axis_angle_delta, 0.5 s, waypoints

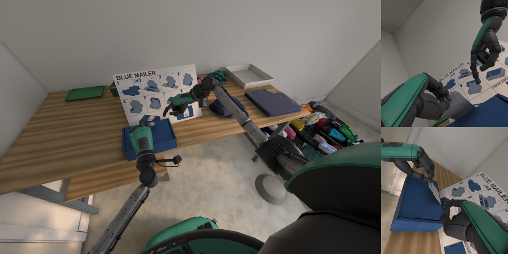R 567 -140 904, 7 15 -99, 45 88 17, 0, tips 33 78 94, 29 109 121, 5 40 64, -10 38 59, -22 38 55. L 522 12 917, 89 0 -46, -46 1 -89, 0, tips 15 -44 123, 23 -53 125, 6 -52 124, -10 -43 56, -22 -42 51. Base. Head -20 42. Camera 118 -29 1328, 63 -25 -74, -34 -94 3

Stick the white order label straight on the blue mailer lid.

right position: -0.1 7.4 -2.7; rotation: 0.74 -0.55 -0.39 0.8; thumb: 0.0 0.0 0.0; index: 0.0 0.0 0.0; middle: 0.0 0.0 0.0; ring: 0.0 0.0 0.0; little: 0.0 0.0 0.0
left position: -1.9 0.0 -3.0; rotation: -0.03 0.94 0.34 0.1; thumb: 0.5 -3.3 -2.0; index: -0.5 2.3 -1.3; middle: -0.1 2.3 -1.6; ring: 0.0 0.1 0.0; little: 0.0 0.0 0.0
base: 0.0 0.0 0.0
